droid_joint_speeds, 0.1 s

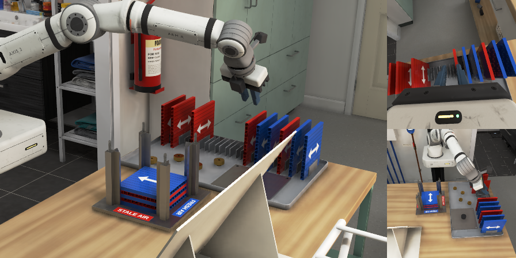R joints -14 57 41 37 77 -75, 758 315 179, -3 60 -80, 99 -9 -11, 23. Torso joints 495. Base. Camera 1337 -1061 643, -45 82 -35, 87 49 3

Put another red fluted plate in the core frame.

[-0.15, 0.40, -0.66, -0.16, 0.10, -0.02, 0.79, 0.001, 0.000, 0.000, 0.00]
